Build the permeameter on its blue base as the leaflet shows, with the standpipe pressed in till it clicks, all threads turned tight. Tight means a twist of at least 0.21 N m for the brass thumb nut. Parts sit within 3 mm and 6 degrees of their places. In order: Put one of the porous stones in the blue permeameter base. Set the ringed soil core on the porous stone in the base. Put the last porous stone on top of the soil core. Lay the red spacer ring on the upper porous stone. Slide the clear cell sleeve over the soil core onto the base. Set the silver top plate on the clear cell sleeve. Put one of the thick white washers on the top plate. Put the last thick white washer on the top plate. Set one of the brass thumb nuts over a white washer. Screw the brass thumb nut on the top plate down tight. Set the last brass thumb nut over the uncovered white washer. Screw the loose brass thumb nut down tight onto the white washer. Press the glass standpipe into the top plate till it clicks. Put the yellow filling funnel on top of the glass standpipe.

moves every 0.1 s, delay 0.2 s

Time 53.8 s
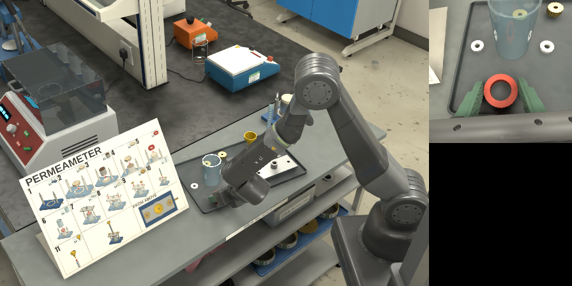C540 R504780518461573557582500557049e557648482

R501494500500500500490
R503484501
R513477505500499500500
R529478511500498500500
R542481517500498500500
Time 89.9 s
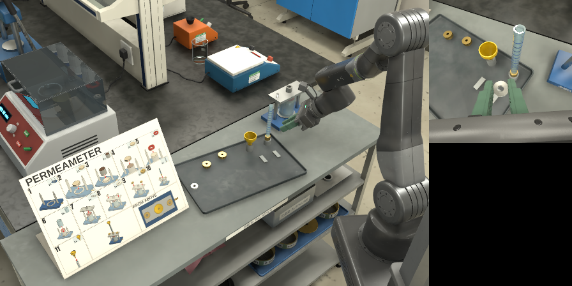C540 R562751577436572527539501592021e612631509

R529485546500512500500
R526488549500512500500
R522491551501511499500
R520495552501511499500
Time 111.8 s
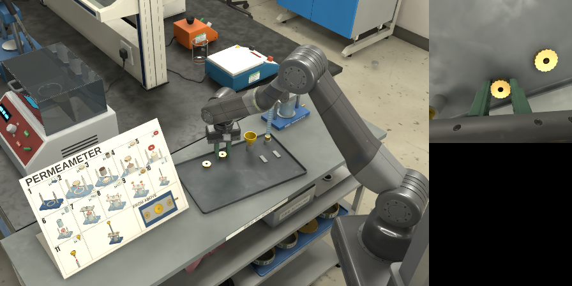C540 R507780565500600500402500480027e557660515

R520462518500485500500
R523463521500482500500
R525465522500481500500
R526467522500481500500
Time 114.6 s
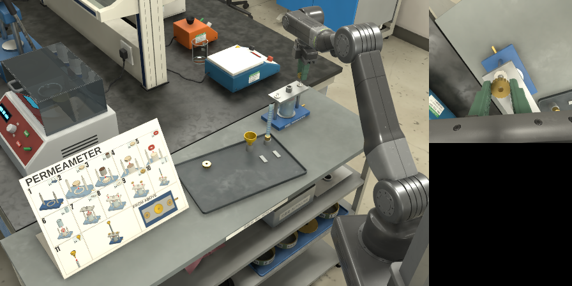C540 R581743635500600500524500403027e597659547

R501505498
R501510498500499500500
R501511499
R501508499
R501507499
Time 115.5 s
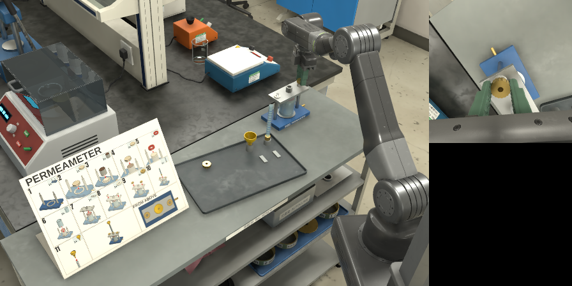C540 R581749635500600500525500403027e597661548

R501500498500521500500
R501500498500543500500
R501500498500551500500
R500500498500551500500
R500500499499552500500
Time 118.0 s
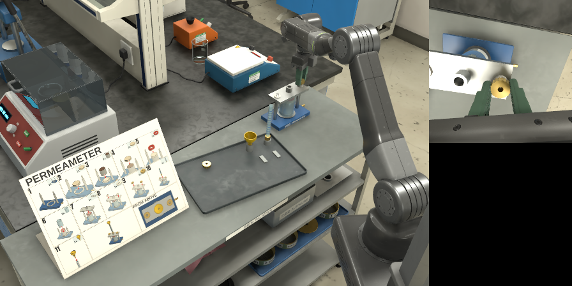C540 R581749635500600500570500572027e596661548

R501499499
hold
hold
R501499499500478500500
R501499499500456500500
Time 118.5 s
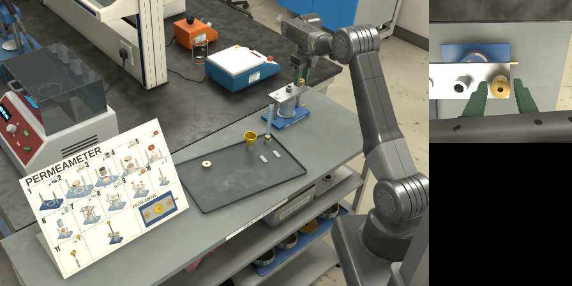C540 R581750635500600500573500569039e596661548

R501499499500448501500
R500499499500448501500
R501499499500447500500
R500499499500447500500
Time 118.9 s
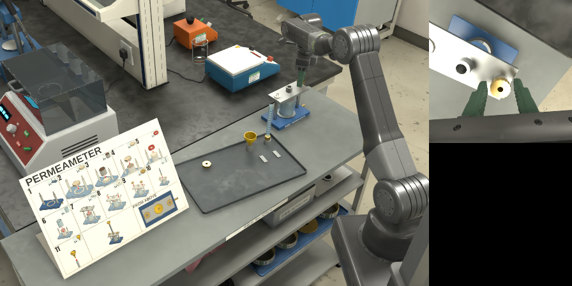C540 R581750635500600500511500599039e597661548

R501499499500447500500
R501499499500447500500
R501499499500447500500
R500499499500447501500
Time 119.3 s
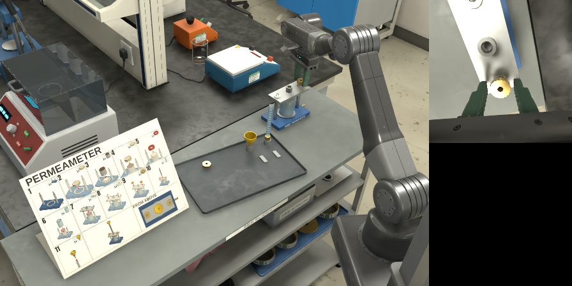C540 R581750635500600500437500578039e596661549

R500499499500447501500
R501499499500448500500
R501499499501448500500
R501499499500447500500
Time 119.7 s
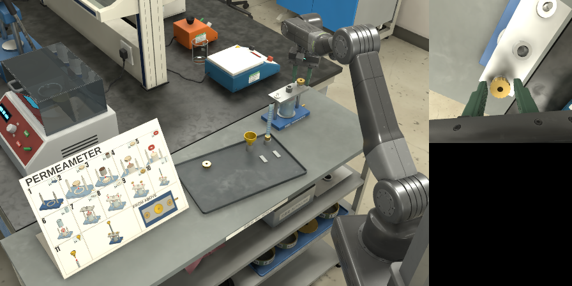C540 R581750635500600500401500511039e596661549

R501499498500447500500
R501499499500447500500
R501499499500447500500
R501499499500447500500
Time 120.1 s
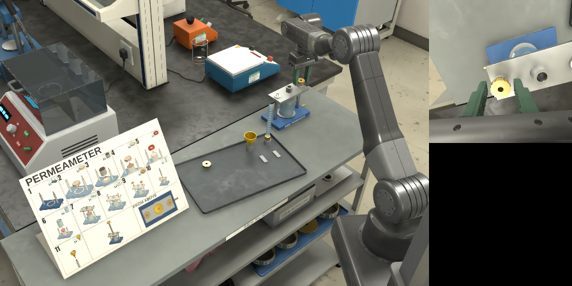C540 R581750635500600500422500437039e596661548

R500499499500447501500
R500499499500447501500
R501499499501447500500
R501499499501447500500
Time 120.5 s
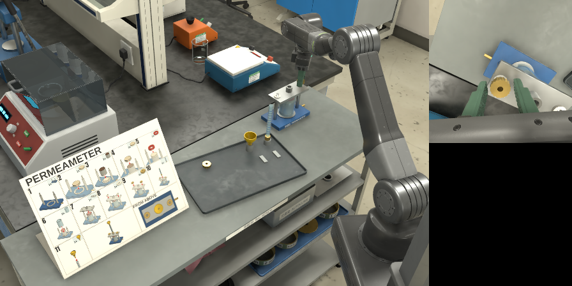C540 R581750635500600499489499401039e596661549

R501499499500448500500
R501500499500448500500
R501500499500447500500
R500499499500447500500
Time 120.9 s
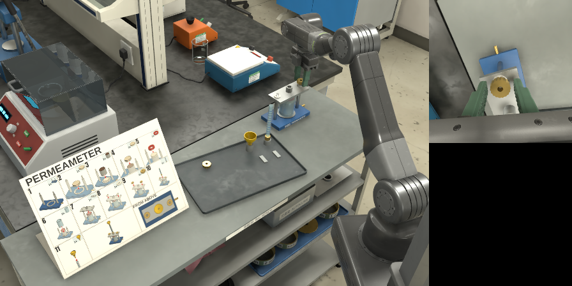C540 R581750635500600500562500422039e596661548

R500499499500447501500
R501499499500451501500
R501499499501469500500
hold
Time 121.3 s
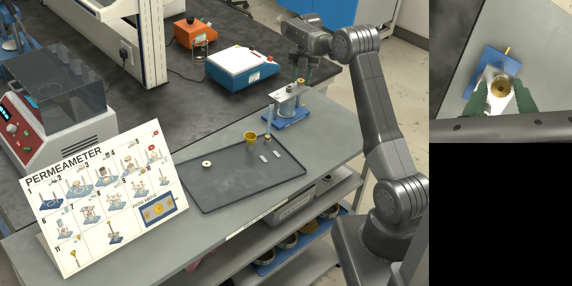C540 R581750635500600499599500487039e597661549

R501499499500498500500
R501499499500500500482
R501499499
hold
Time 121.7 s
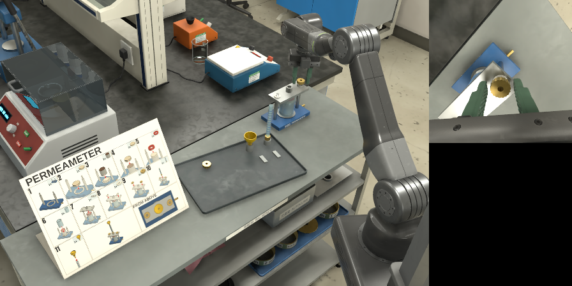C540 R581750635500600500600500497039e596661548

hold
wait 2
R501499499500504500500
R501499499500522500500
R501499499500541500500
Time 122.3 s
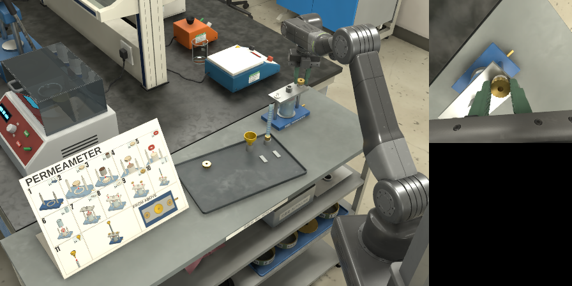C540 R581750635500600500600500497027e596661548

R501499499500550500500
R501499499500553500500
R501499499500553500500
R501499499500553500500
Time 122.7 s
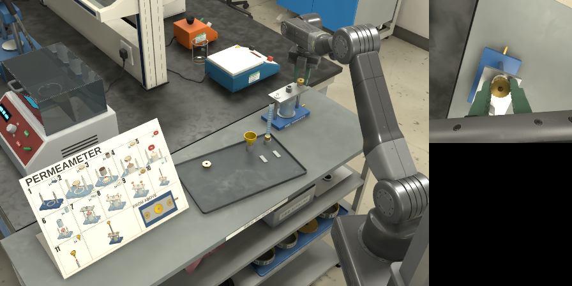C540 R581750635500600500581500441027e596661548

R501499499500553500500
R501499499500553500500
R501499499500553500500
R501499499500553500500
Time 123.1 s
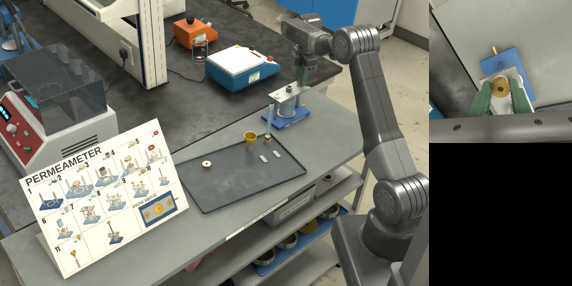C540 R581750635500600500515500401027e596661548

R501499499500553500500
R501499499500553500500
R501499499500552500500
R501499499500552500500
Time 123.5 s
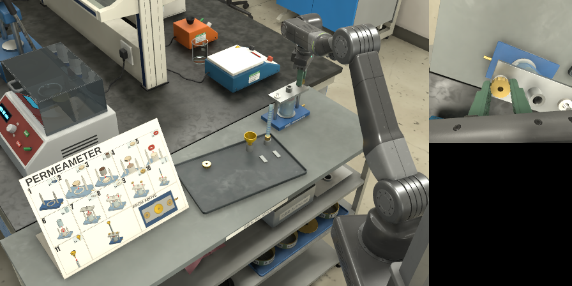C540 R581750635500600500441500419027e596661548

R501499498500553500500
R501499498500553500500
R501499498500553500500
R501499498500553500500
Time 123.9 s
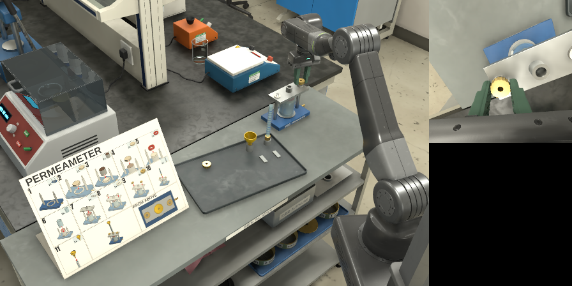C540 R581750635500600500401500484027e596661548

R501499498499553500500
R501499498500553500500
R501499498500553500500
R501499499500553500500
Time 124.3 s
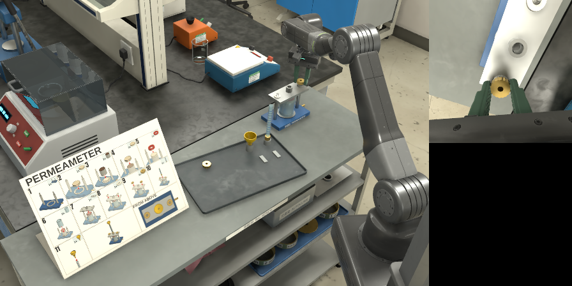C540 R581750635500600500419500559027e596661548

R501499499500553500500
R500499499500553500500
R500499499500553500500
R500499499500552500500
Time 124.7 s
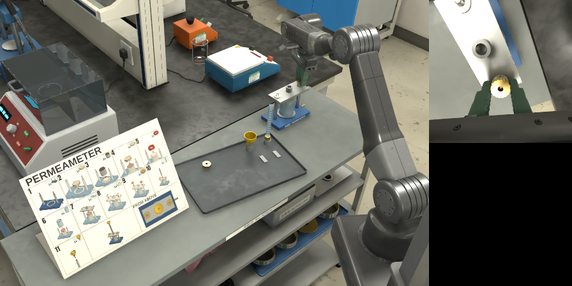C540 R581750635500600500484500599027e596661548

R501499499500552500500
R501499499500549500512
R501499499500532500500
hold
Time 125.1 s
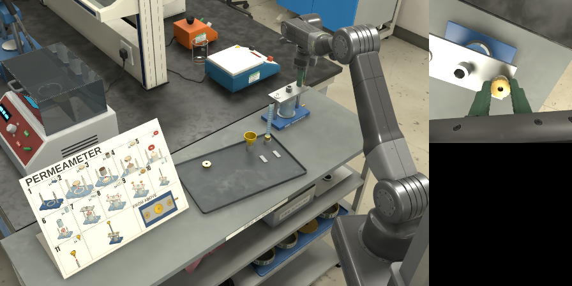C540 R581750635500600500558500582027e596661548

hold
hold
hold
R500499499500478500500
R500499499500457500500
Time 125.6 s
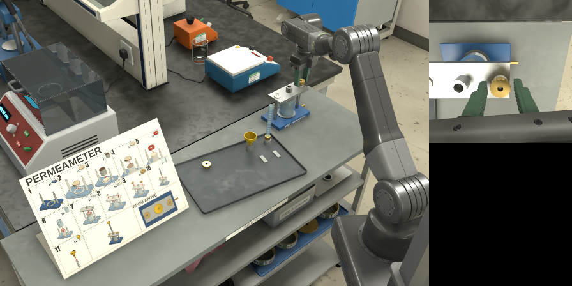C540 R581750635500600500572500569039e596661548

R501499499500448501500
R501499499500447501500
R501499499500447500500
R500499499500447500500
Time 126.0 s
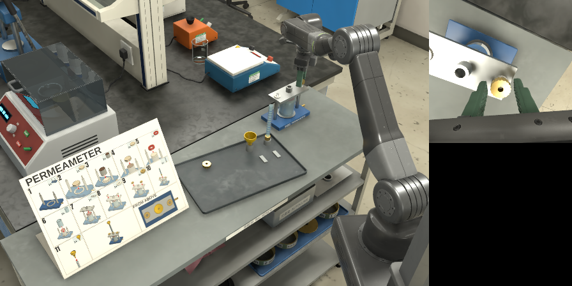C540 R581750635500600500520500598039e597661549

R500500499500447500500
R501500499500447500500
R501499499500447500500
R501499499500447501500
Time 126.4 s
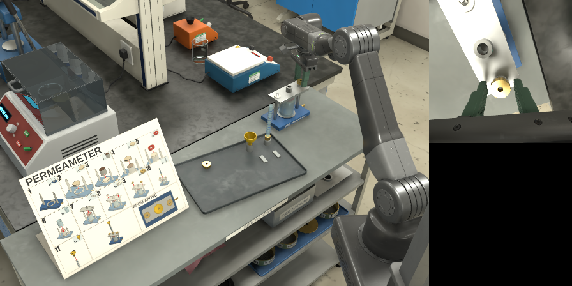C540 R581750635500600500445500583039e596661549

R501499499500448501500
R501499499500448500500
R500499499501447500500
R500499499500447500500
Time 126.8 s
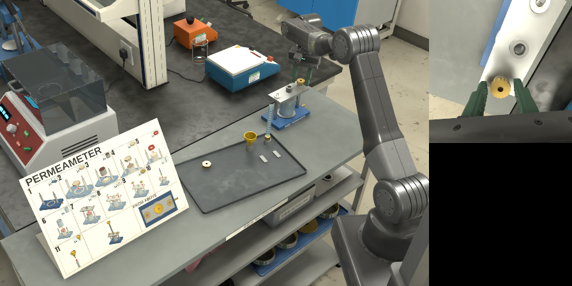C540 R581750635500600500402500520039e596661549

R501499499500447500500
R501499499500447500500
R501499499500447500500
R501499499500447500500
